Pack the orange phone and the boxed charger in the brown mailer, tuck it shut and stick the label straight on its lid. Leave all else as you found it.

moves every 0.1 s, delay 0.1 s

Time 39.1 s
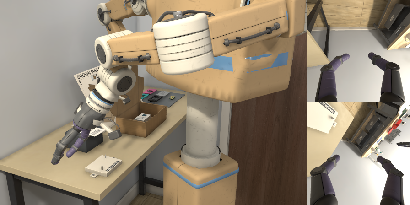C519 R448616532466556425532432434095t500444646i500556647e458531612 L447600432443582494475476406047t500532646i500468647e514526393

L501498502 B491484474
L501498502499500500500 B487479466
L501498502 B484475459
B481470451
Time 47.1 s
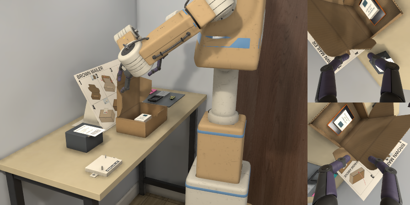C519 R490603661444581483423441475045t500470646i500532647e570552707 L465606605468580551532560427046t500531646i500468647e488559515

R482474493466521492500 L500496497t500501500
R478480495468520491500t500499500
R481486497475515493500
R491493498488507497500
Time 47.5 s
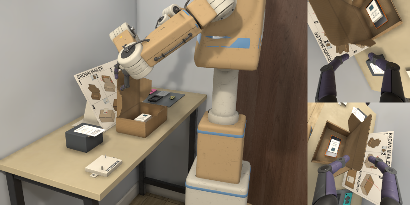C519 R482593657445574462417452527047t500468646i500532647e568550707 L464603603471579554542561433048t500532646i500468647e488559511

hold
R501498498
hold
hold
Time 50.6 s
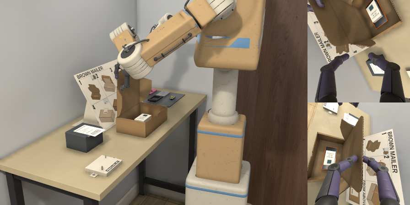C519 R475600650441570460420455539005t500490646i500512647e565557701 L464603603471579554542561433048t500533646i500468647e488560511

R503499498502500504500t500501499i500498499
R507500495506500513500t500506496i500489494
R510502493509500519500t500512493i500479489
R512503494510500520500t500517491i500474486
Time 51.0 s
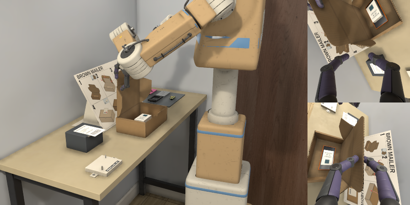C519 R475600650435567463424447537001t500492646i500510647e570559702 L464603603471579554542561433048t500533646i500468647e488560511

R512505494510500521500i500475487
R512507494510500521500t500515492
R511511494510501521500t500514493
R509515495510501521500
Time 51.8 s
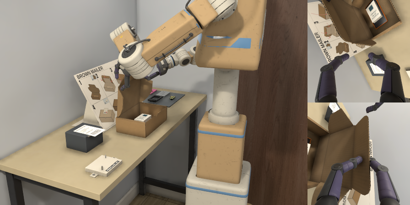C519 R482607646406526476470406515000t500502641i500515648e596575689 L464603602471579554542561433048t500533646i500468647e488559512

R495528504509501516500
R489523507507501511500i500469483
R485520509505501508500t500505498i500469482
R483520510504501508500t500507497
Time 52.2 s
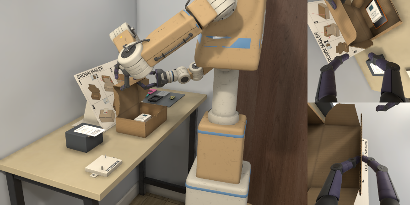C519 R479616648403505478494400503000t500498643i500513648e593582679 L464603603471579554542561433048t500533646i500468647e488559512

R482519510504501507500i500470483
R482518510504501506500
R487515508503500503500
R495511503
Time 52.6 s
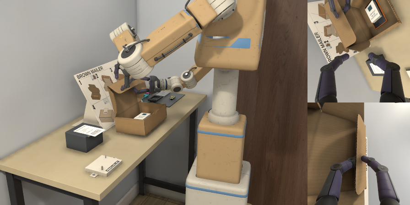C519 R470622652403493479508400498001t500496645i500513648e580585669 L464603602471579554542561433048t500533646i500468647e488559512

hold
R504506499
hold
R503506499500500498500
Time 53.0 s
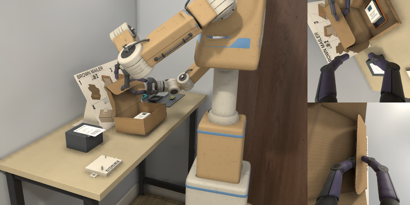C519 R468623653403491478510401496001t500496645i500514648e576585668 L464603603471579554542561433048t500533646i500468647e488559512

R508502497499500497500t500504498i500483493
R519496492498500494500t500499500i500499500
R527490488497500492500t500498500i500502500
R529485487497500492500t500496500i500504500e533493522
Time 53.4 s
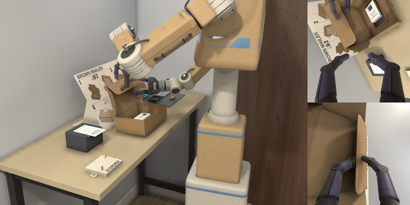C519 R471622652402494479507400497003t500495645i500515648e581585670 L464603602471579554542561433048t500533646i500468647e488559512

R528484489497500494500t500487500i500508498e528492520
R528486491497500495500t500475501i500520497
R531489495498499496500t500478501i500521497
R534492501t500485501i500514499
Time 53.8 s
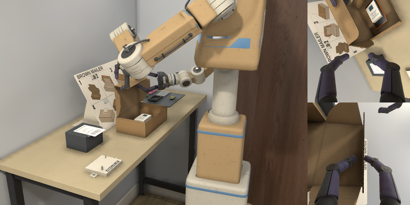C519 R483617647402503479496400501025t500483645i500524647e595582678 L464603603471579554542561433048t500533646i500468647e488560512

R529489514500498493500i500501500 L495502503
R515479529501495481500t500498500i500495501 L485508509500501500500
R500473538503493471500 L479512515
R489474539506495467500 L478514515501501500500
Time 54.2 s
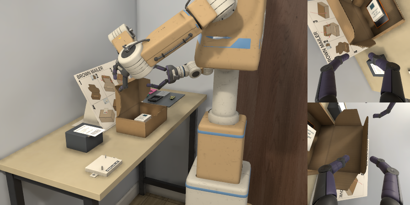C519 R494611654405518476481402501051t500468646i500535646e605571692 L461605604472579554541561432048t500533646i500468647e488559513

R484480540508499465500 L481512513
R483499539511503464500 L489506505501501501500
R484512538512506465500
R491509524508505477500
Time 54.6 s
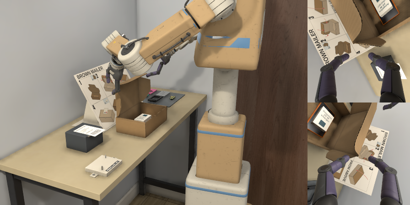C519 R488607671426564478437423491048t500468646i500532647e591553709 L453610610473579555540561432048t500533646i500468647e488559518

R497501508504502490500
R501499500
hold
hold
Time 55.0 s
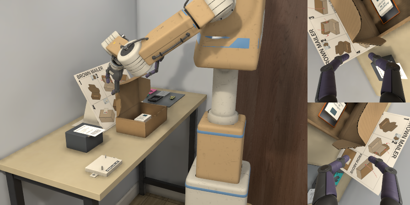C519 R486611677440579487422438489048t500468646i500532647e579551709 L453610610472579555540562432048t500533646i500468647e488559518

hold
R499498498
R499498497
hold
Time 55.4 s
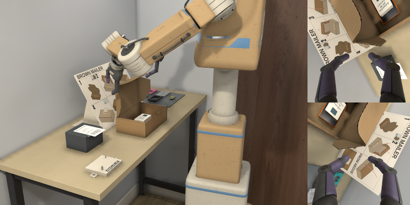C519 R486610677440579487422439489048t500468646i500532647e579551709 L453610610472579555540562432048t500533646i500468647e488559518

hold
hold
R499511497500499500500 L502511502499501500500
R498523494501498498500 L503523504498502499500
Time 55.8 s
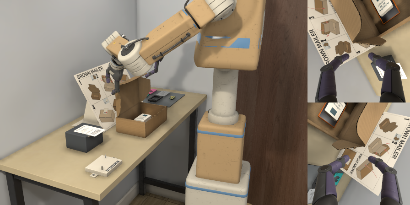C519 R485612677440579487422439488048t500468646i500532647e578552708 L453612611473579555540561431048t500533646i500468647e488559518

R499520490499500494500 L506520506496500495500
R500511486496503489500 L510510507494498491500
R500504483494505487500 L513504509494495488500
R500501481493506489500 L515502510496494487500
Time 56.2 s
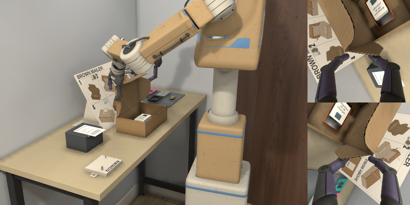C519 R485619673449585485415447492048t500468646i500532647e573555705 L456619614480585549546553429048t500533646i500468647e489559525

R499500480492507495500 L514500512501492490500
R499500479492508500500 L515500511505492494500
R503503482497504505500 L516503506506496501500t500499500
R509506485503498508500 L516506500504502507500
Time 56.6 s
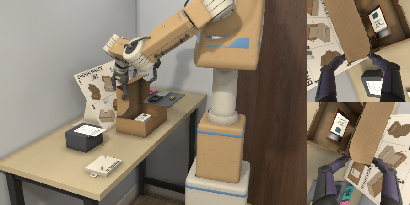C519 R484620665452585480412452506048t500467646i500532647e567557702 L462620619485586550559548435049t500533646i500468647e491559532

R513509487507495509500 L517509496503505511500
R514510489509494509500 L517510494503506513500
R515511489509494510500 L517511494502506513500
R514512489509494510500e523507498 L516512494502506513500
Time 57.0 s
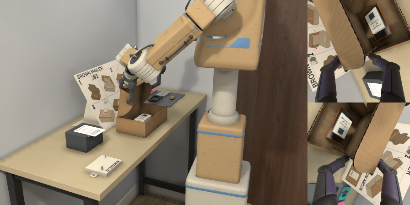C519 R489624660443581485419441494049t500467646i500534647e576562701 L468624618475580554546559433048t500533646i500468647e495566524

R514515490509494510500i500497499 L516516494502506513500
R513518491509494510500 L514518494503506513500i500501500
R512519492509495510500i500496499 L513518494503505513500
R511519492509495510500 L512518495503505513500i500502500
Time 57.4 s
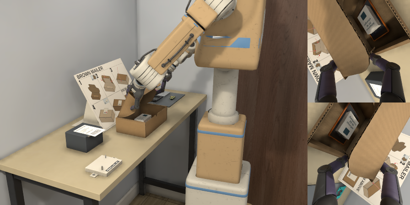C519 R494631657433574489429432480050t500467646i500534647e586565700 L474631616466573559528568432049t500533646i500467647e498570517

R510518495508495512500t500503499i500495499 L509518495505505513500e505505496
R507515497508494513500t500508498i500490498 L505515495506506513500i500502500
R504509500511494506500t500511498i500485497 L501508495499506512500
R502503502514494498500 L499502497490505509500t500499500
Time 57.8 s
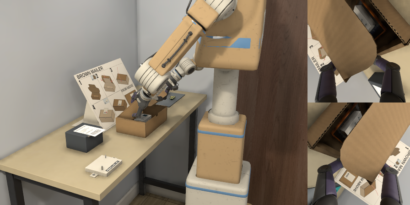C519 R498638655423564492442426466046t500470645i500532646e592570695 L477638614458563565509574433050t500533646i500467647e501573514

R501500503516495494500t500506499i500488498 L497499498485505508500i500503499
R500499503516495492500t500501500i500493499 L497498498484505508500t500498500
R501498503516495492500t500499500i500497500 L498497498484505507500i500501500
R501498503515495492500t500498501i500499501 L497497497485505506500i500499500
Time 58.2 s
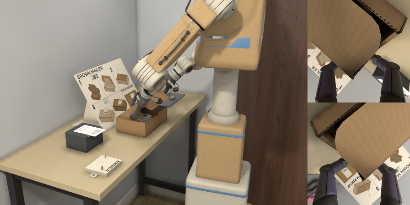C519 R497638657429571501440441446037t500474645i500528645e589571694 L476639613455571555495559419046t500532646i500469646e499571518

R501499501510497495500i500499500 L499497498490503504500t500501500
Rt500498500i500499500 L500498498t500501500i500499500
Rt500495500i500503500
hold
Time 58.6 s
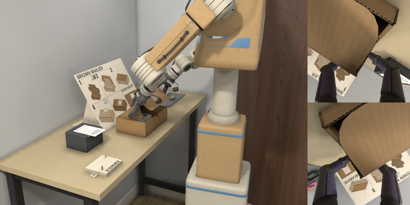C519 R498638658433574507439451437041t500472646i500530646e586571694 L475638613453575548489548413048t500533646i500468646e498569522

R502498499t500506501i500501501
R506490500t500511501i500501501
R512481502500499500500t500511500
R518471506502495503500t500502499i500494499e513481520
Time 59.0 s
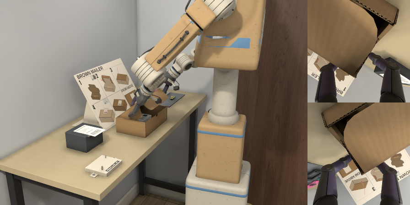C519 R499636659434574507439451437039t500477646i500532647e587571695 L475638613453575547489548413048t500533646i500467646e498569522

R521464506505491505500t500510495i500478494 Li500501500
R521463493506487506500t500505500i500495500
R517468476506484506500t500502501i500490501
R510480460505483506500t500500503i500500503
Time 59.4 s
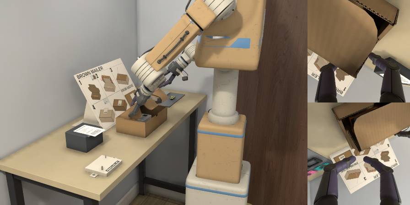C519 R508622658428570501452452426019t500485644i500521645e594562703 L475638613453575547489548413048t500533646i500468646e498569521

R503495450505483505500i500497501
R499505446506483505500t500501500i500497500
R496509447507483504500t500512495i500481493
R493512448508485502500t500500499i500496500e481525469
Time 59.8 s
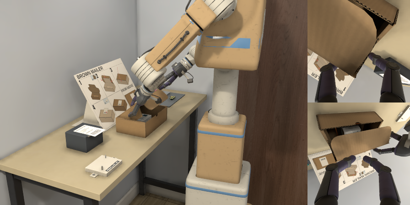C519 R509621637425565487476456413016t500485646i500518647e595570695 L475638613453575548489549413049t500533646i500467646e498570521

R490512451509488501500t500506498i500490497e477523466 Li500502501
R489511466506493501500t500494503i500506503
R488510480t500496502 L501499499501499500500
R490509490i500506502 Li500502500
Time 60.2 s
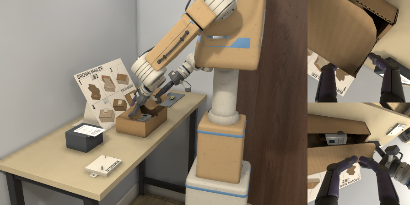C519 R504626620426565483491465407006t500488645i500510645e587580682 L475638612453574548489549413048t500533646i500467647e498569522

R493509495 L501500499
R495509498 L501500499499501500500i500502499
R495508500 L501500499499501501500
R496508501 L501500499499502502500
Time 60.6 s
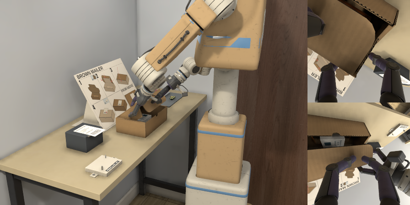C519 R500631618426565483490465407012t500486646i500515647e584581679 L475639612453575548490549413048t500533646i500468647e498569522

R497507501t500498500 L501500498498502502500i500502499
R497506501t500497501 L501500498498502502500
R498506501 L501500498498503503500
R500508500t500496502 L501501498496505506500
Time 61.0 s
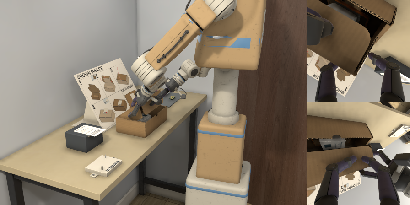C519 R499634619426565483490465407011t500487645i500515647e583581678 L475639612452574547484546413049t500533646i500467646e497569522

R502510499t500495502 L502501498493507508500i500503500
R503512498 L502502497491509509500i500504500
R503512498 L503503497491510510500
R504512498t500496501 L503503497491509510500
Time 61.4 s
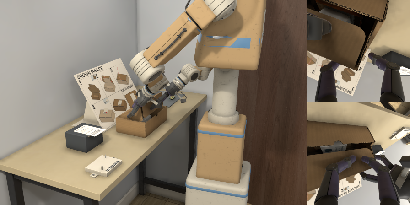C519 R499639618426565483490465407013t500485646i500515647e584582677 L475640611449573545471535411050t500533646i500466647e496567524

R504512498t500495501 L503504498490507510500i500505499
R504512498 L503504498490506509500i500505499
R504511498 L503504498491506508500i500506499
R503506499t500498501 L502502497494504505500
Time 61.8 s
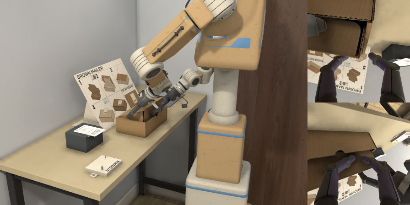C519 R501645618426565483490465407015t500483646i500515647e584583675 L476641611443571541457518411049t500533646i500466647e496566529

R501501499 Li500506499
Rt500499501
Rt500499501 Li500506499
R502498499
R511491499 Li500507500
